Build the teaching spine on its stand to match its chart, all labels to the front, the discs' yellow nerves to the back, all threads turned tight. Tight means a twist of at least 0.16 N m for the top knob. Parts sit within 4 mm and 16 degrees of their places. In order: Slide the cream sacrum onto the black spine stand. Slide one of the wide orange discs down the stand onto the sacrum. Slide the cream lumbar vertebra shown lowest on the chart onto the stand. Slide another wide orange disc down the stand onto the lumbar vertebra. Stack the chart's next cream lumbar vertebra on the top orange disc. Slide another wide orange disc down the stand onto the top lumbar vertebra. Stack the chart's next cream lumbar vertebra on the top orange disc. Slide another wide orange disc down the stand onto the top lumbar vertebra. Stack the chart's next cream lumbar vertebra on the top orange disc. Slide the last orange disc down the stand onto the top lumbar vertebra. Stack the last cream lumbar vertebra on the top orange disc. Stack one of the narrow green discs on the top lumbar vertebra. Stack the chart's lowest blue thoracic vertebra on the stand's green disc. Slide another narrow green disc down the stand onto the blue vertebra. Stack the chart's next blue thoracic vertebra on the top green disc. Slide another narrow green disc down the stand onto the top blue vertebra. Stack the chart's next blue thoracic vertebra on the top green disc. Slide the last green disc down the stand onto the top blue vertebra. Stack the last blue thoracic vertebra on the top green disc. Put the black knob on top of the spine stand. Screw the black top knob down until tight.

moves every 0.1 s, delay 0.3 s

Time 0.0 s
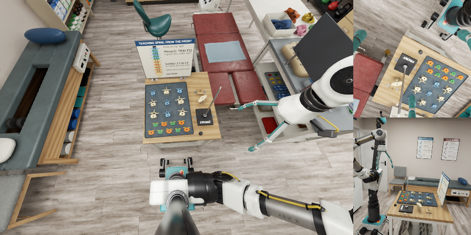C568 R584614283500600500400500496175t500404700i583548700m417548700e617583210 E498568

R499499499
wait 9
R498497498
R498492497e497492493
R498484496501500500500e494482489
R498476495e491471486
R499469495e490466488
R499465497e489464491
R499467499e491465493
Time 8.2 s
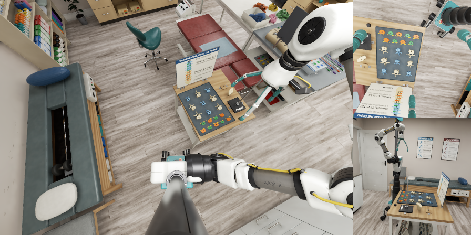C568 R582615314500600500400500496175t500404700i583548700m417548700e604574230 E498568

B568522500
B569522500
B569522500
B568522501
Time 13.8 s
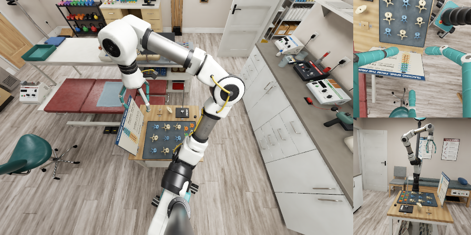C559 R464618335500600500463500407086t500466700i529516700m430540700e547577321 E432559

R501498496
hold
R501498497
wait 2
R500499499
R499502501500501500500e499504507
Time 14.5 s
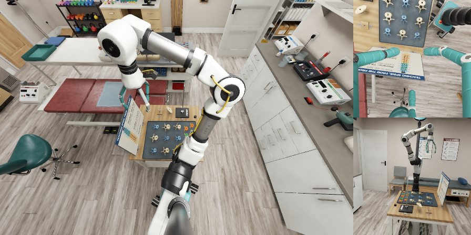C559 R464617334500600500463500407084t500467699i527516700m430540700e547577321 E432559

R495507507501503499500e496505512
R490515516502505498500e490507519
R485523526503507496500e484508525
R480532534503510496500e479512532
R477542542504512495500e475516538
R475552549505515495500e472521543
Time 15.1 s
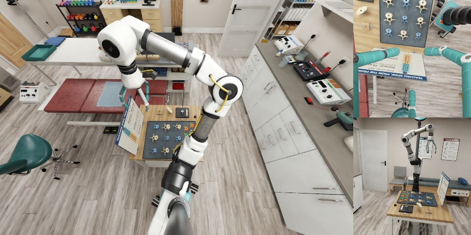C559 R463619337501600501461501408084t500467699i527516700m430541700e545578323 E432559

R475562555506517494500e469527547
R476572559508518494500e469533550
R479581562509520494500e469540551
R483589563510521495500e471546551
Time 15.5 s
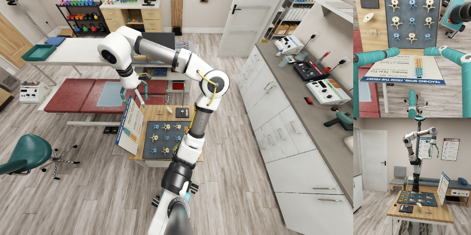C559 R457632350507600504450507414084t500467699i527516700m430541700e537581334 E432559

R489595564510522495500e474552549
R497601563511522495500e479557546
R505604561512522496500e484561542
R514605557513522496500e490563538
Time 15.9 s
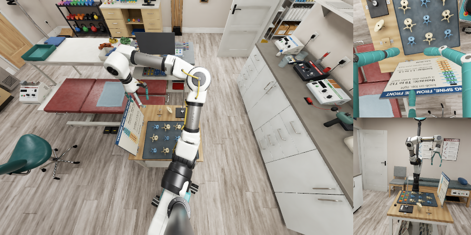C559 R450657370516598510433518428084t500467699i527516700m430541700e527593349 E432559

R522603552513521496500e496563533
R530599548513520496500e501562528
R536593543513519497500e506557522
R541585537513518497500e510553517
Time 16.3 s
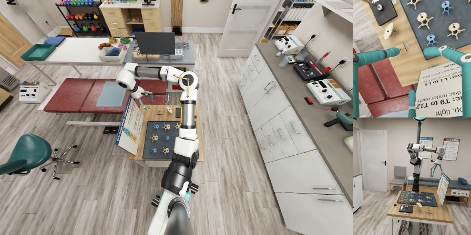C559 R450690391525596516419529449084t500467699i527516700m430541700e520610362 E432559

R543575531513516497500e512548513
R542565526512513497500e512543510
R540553521510511497500e512536507
R535542516508509498500e512527504
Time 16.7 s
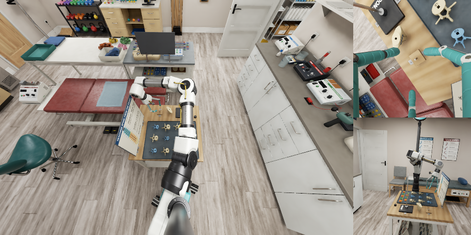C559 R461722406533592522412539473084t500467699i527516700m430541700e520629370 E432559

R528530511506507499500e510519502
R518518506504504499500e507513501
R510509502e502508501
Re499504501
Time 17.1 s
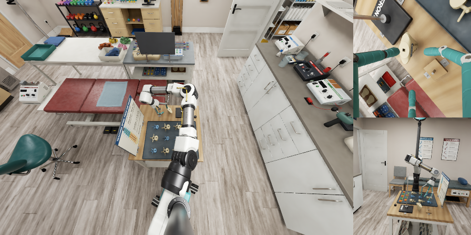C559 R474741415540587528411544490084t500467699i527516700m430541700e524641373 E432559

R502499499501500500500
hold
hold
hold
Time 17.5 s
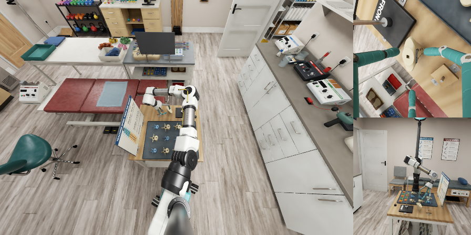C559 R478746417542586529411545495084t500467699i527516700m430541700e526644373 E432559

R504506502500500501500
R509514505500501502500
R513522508
R515525509500501502500
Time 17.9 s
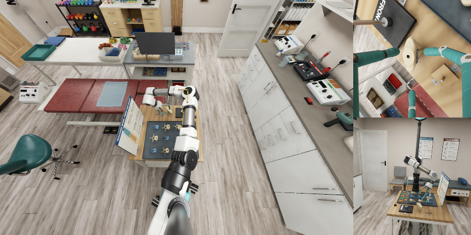C559 R478746417542586529411545495084t500467699i527516700m430541700e526645373 E432559

R514525508
R513524507
R512521506
R510517505
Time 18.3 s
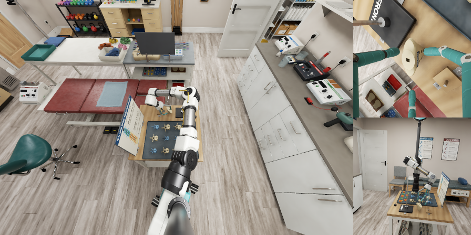C559 R481752419541587529410544496084t500467699i527516700m430541700e527647373 E432559

R506511503
hold
hold
hold
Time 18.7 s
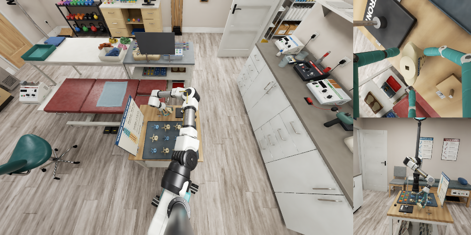C559 R485760422540587529410543496084t500467699i527516700m430541700e527649373 E432559

hold
Rt500512501i488493500m511494501
hold
Rt500513500m510494500
Rt500512498i494496499m505497499
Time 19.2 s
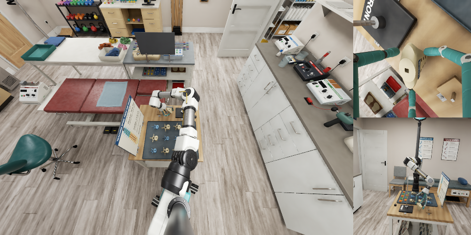C559 R486762423540587529410543496084t500467699i527516700m430541700e526649373 E432559

Rt500517497i490493498m507495499
Rt500519495i487490495m510493499
Rt500520494i484485494m513491500
Rt500519493i485482493m517488500
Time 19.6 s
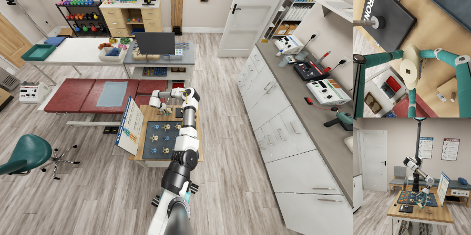C559 R486762423540587529410543496064t500478701i519512701m439536699e526649373 E432559

Ri486480493m517487501
hold
hold
R502490498
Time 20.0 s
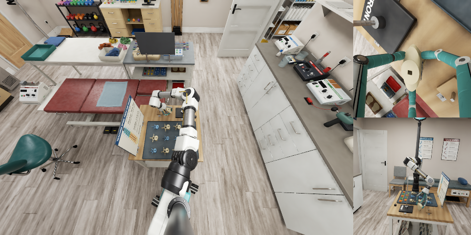C559 R486762423540587529410543496061t500482700i519514701m440535698e527649373 E432559

R502480498
R501465498500499500500
R502454496500498500500e529510495
R504448491500492500500
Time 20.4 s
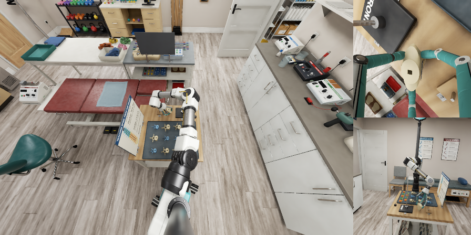C559 R486762423540587529410543496061t500481700i519513701m441534698e527649373 E432559

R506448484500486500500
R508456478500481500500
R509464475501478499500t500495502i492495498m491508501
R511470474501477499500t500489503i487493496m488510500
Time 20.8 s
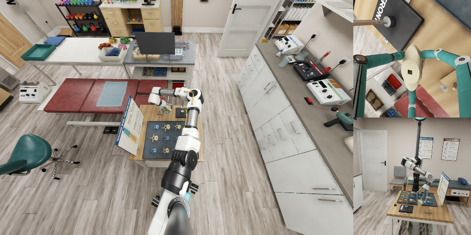C559 R486749422539587530410542493061t500481700i519513701m441534698e537652372 E432559

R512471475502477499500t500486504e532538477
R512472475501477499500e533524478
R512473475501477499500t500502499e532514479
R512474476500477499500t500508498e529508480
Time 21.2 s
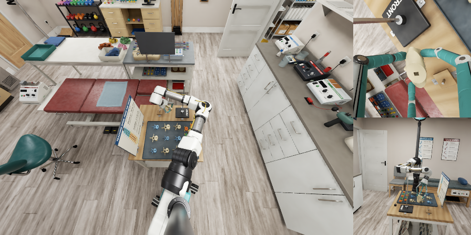C559 R487737416530588538413542472055t500481700i517510700m446531700e552675365 E432559

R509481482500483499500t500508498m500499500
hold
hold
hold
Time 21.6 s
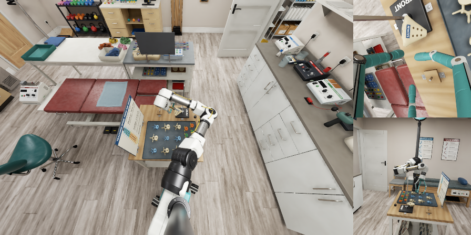C559 R490728409519587545424542451053t500478700i510506698m444533699e562682358 E432559

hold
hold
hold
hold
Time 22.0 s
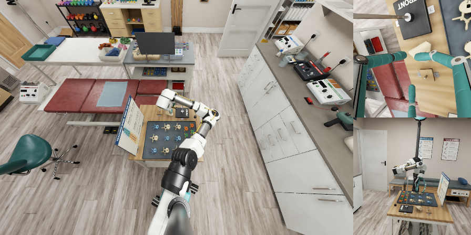C559 R491726407516587546428543445051t500482700i510506698m443532699e565682357 E432559

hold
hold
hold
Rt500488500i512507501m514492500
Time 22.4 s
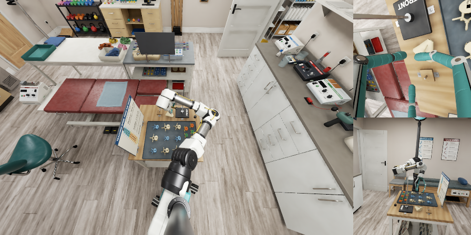C559 R491726407516587546428543445051t500482700i510506698m443532699e565682357 E432559

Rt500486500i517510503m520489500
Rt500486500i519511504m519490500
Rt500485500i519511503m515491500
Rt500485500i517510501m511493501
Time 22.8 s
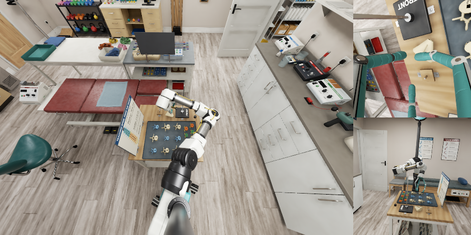C559 R491726407516587546428543445052t500479700i513507698m447530699e565682357 E432559

Ri514509499m508495500
Ri513508498m504498500
Ri510506498
hold
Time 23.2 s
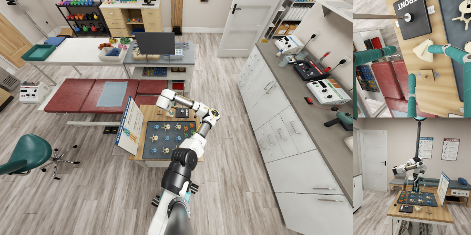C559 R491726407516587546428543445068t500457700i538522702m469517699e565682357 E432559

hold
hold
hold
R497500498499498500500
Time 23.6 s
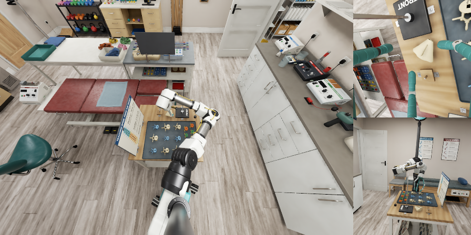C559 R491726407516587546428543445079t500453700i552530700m473515700e565682357 E432559

R493503496498495499500
R486507494496491498500e496501503
R480511492495487497500e492501505
R474515489493483497500e489502506
R469518487491478496500e487499508
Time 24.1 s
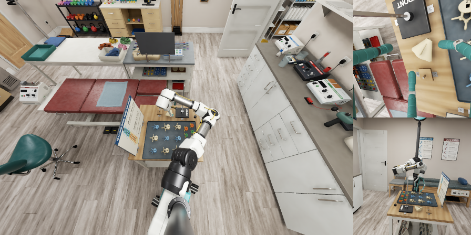C559 R490727406515588546430542442080t500453700i552530700m473515700e565682357 E432559

R465520484489475496500e484496510
R462522482488471495500e483495511
R462524480488469495500e481494511
R462525478488467494500e481492512
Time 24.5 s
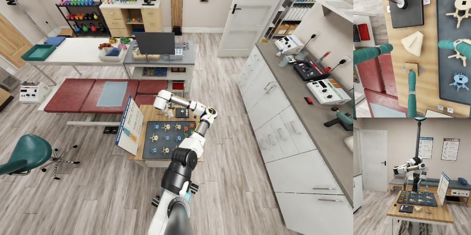C559 R481732403511591541445540427080t500453700i552530700m473515700e561681359 E432559

R465525477487466494500e480489512
R468525478487465494500e481486512
R473524480487465495500e483485510
R478523483488466495500e485484509
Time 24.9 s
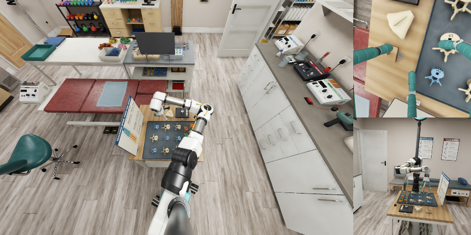C559 R469741396505595531476531408080t500453700i552530700m473515700e554678364 E432559

R484521487489467496500e486480508
R489520493490469496500e488479507
R496518499491471497500e490476506
R502516505492474498500e493477504
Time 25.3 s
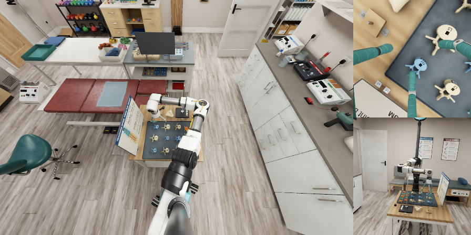C559 R460749389502598519515518403080t500453700i552530700m473515700e548671368 E432559

R508513511493476498500e495474504
R513511516494479499500
R517507522496481500500
R522505526498484500500
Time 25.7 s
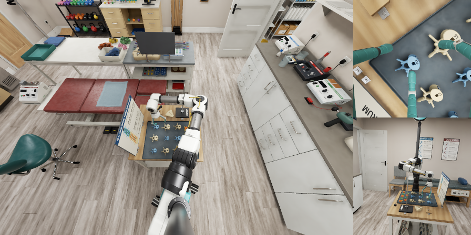C559 R459755388502600509546507412080t500453700i552530700m473515700e544662370 E432559

R527502531500486500500e503467497
R529500532500489501500e513490494
R531498532501491501500e516494493
R532495532502492502500e515489493
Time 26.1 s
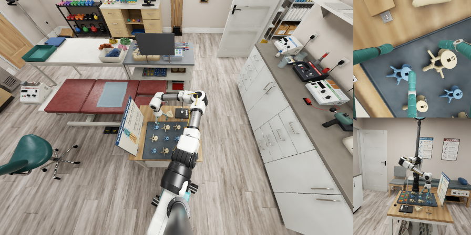C559 R463761395502600505564503423080t500453700i552530700m473515700e541653371 E432559

R531496529502494501500e512488494
R528496525503495501500e509490495
R525496522503496500500e507492496
R521496517e505494497
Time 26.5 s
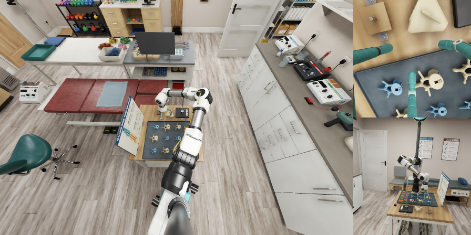C559 R473758406500600506572504430080t500453700i552530700m473515700e546645368 E432559

R515496512502498500500e504497498
R510497507
R505497503
hold
